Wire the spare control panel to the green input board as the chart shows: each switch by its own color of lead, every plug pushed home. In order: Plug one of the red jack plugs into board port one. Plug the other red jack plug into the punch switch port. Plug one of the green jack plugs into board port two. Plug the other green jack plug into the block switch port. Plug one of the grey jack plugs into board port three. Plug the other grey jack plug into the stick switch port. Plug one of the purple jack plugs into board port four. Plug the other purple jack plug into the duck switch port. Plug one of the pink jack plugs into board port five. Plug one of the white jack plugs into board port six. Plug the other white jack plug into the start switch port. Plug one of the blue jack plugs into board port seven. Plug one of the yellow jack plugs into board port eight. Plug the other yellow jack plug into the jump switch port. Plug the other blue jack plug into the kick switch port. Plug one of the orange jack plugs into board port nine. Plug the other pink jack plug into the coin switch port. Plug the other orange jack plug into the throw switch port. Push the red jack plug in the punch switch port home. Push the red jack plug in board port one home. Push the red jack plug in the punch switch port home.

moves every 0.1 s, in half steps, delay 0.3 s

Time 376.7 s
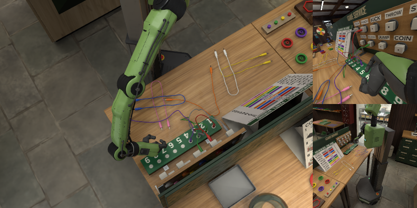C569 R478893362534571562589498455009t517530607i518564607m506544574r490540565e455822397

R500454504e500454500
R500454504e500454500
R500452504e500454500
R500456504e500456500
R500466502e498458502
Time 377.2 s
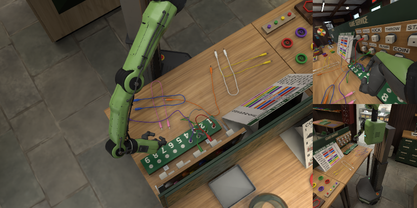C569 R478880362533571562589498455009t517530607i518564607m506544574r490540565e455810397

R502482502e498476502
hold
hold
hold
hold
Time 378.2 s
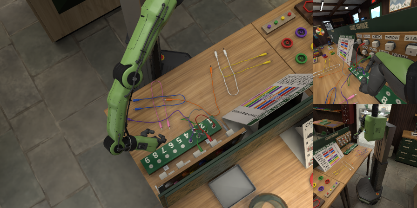C569 R477874362533572560588499453009t517530607i518564607m506544574r490540565e455799398

R445574480481530541500
R445566480479530541500
R439558480479530541500
R435550484478530539500
R433546490478528537500
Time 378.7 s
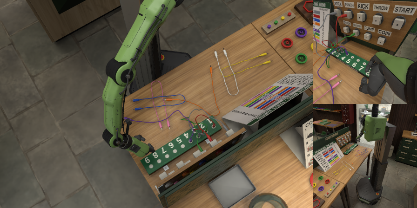C569 R463896358518589543568520430009t517530607i518564607m506544574r490540565e448798401

R436540496478528537500
R448534501478528535500
R462528506478526531500
R481522511480522527500
R493516514480522525500
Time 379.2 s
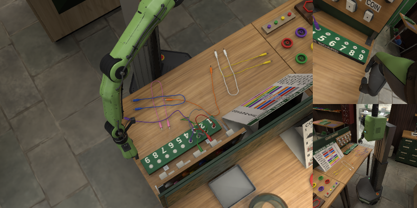C569 R445909355494597524538524411009t517530607i518564607m506544574r490540565e443796404

R497512522480522525500
R494508532480522525500
R487502547484522525500
R478500564486524525500
R473498582488526527500
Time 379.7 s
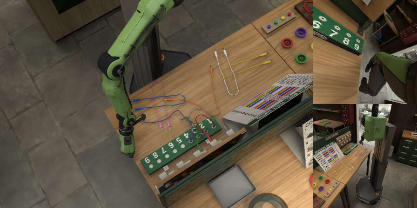C569 R440914360471595508511511401009t517530607i518564607m506544574r490540565e440798408

R476498594490526527500
R487498603492528525500
R499496602495528520500
R508494590497522516500
R510496569499518512500
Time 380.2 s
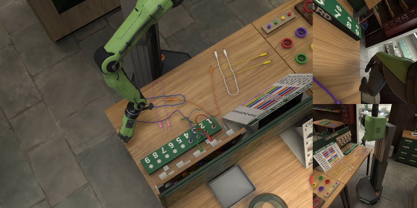C569 R435913379453588507489501401009t517530607i518564607m506544574r490540565e436801415

R507500540
hold
R500502502500500502500
hold
R500500502
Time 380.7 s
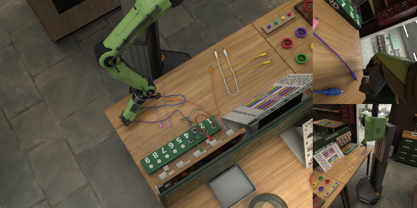C569 R437911396446583513473497404009t517530607i518564607m506544574r490540565e433808424

hold
hold
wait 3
R498500498
hold
hold
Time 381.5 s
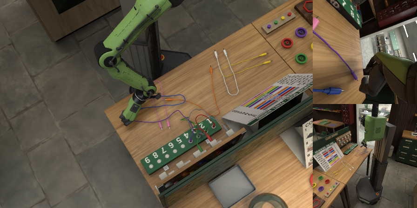C569 R437912396445583513473497404009t517530607i518564607m506544574r490540565e433808425

hold
R498522500502502502500
R496544498504506506500
R498546500504506504500
R502536500504504502500
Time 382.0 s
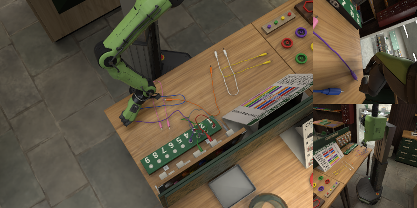C569 R436912396445583513473497404009t517530607i518564607m506544574r490540565e433808424

R500526500
R500518500502502498500
R500508502
Rt501500500i499500501
hold
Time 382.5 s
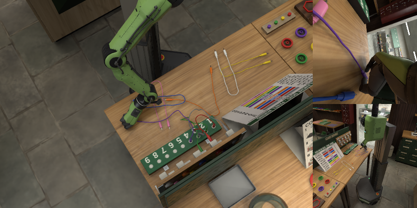C569 R436922396444581518469500405009t517530607i518564607m506544574r490540565e438818429

R500504500
Ri500500502
Rt502499501
hold
hold
Rt501505500i500496501
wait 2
Ri500496500
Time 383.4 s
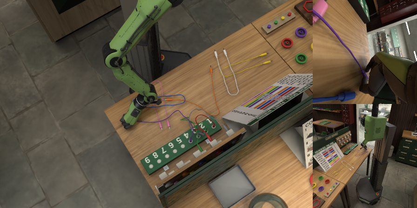C569 R436922396444581518469500405008t517531606i518563607m506544574r490540565e438818429

Ri500496501
Rt500501501i500496501
Rt500502501i500501501
Rt501505497i501494497m500500499r500501499
R502504502t502512493i503487493m500500497r500501497
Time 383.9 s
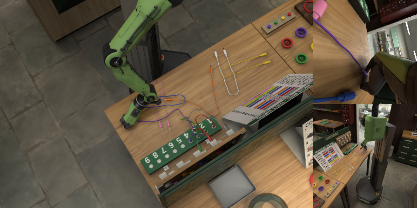C569 R436922396444581518469500405002t517535606i518560607m506544574r490540565e438818429

R502502500t503517489i504481489
Rt502516490m500500497r500500497
R504502500t502517490i502481489m500500497r500500497
R502496500500498500500t502518489m500500497
R502484502m500500497r500501497
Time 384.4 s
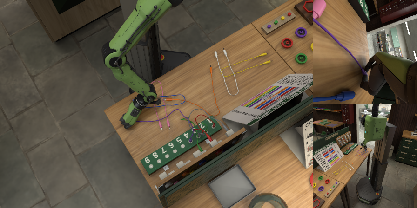C569 R435922396444581518469500405000t518537605i519559607m506544571r490541563e438818429

R500468502496498502500t502517489i503483489m500500497
R498452500494496502500t501512492i502487491m500500497r500501497
R500456500t501508495i501491494m500500497
R500476502498498500500m500500497r500501498
Ri500491495m500501498
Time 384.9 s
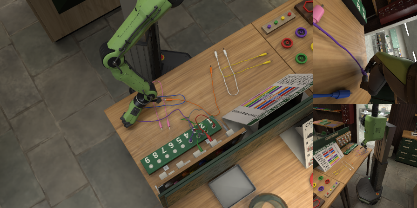C569 R436917396444581516470498405000t518536606i519559608m507544566r490542558e436815428

Rt501508496r500501499
hold
R514484505504492502500t500507496i501493496
R541452515510478505500t501505497i501494497
R570434524519466509500i501495497
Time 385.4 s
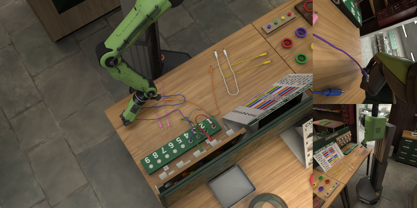C569 R436913396443581514472496404001t518536606i519558608m507545563r490543556e434810425

R590436526525458512500
R600444526527452514500t500506497i501494497
R604452525529450516500
R600460524529450516500t500507496i501493496
R598466522529450516500t501508496i502492496
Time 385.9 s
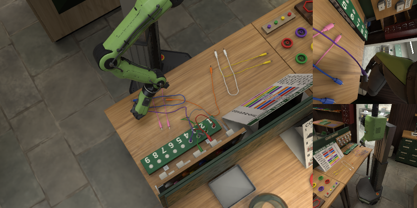C569 R451899400435575509498510401001t518535606i518558607m507545563r490543555e433804420

R594470522527450514500i502492495
R592476522527452512500t500507497i501493496
R588480522525454512500t500504498i500496497
R586486523525454510500t500503498i500497498
R580490521525452510500
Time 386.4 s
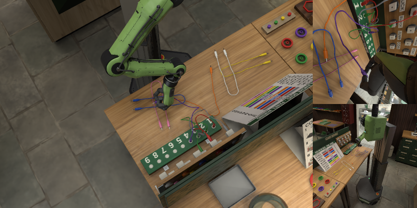C569 R477889405424565494539537416001t518536606i519558607m507545563r490543555e440810417

R577494519523452511500t500503499r500500501
R575498515521454511500t500504499i501496498
R573502511519452511500t500505498i501495498
R572504503517450513500t500506497i501494497
R574508493515450513500i501493496r500500499
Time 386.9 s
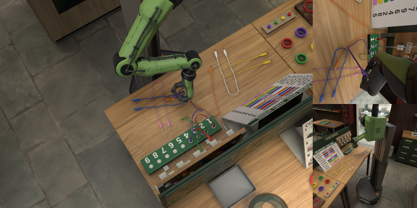C569 R501886410425561473565559453001t518535606i518558607m507545563r490543556e451826423

R581510483511450511500t501508496
R590510470509448509500i502492495
R595510456505448512500t501509496i502491495
R596508440499448512500
R585506422495450516500
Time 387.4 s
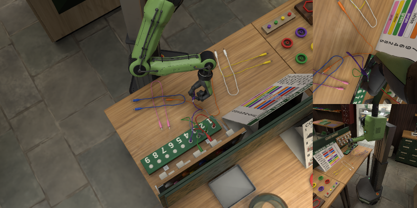C569 R520887406435558451571570489001t518536606i518558607m507545563r490543556e462835427

R566506406492452525500
R535506394490458533500
R505504387490466537500
R481502395490476537500
R470498410492482535500
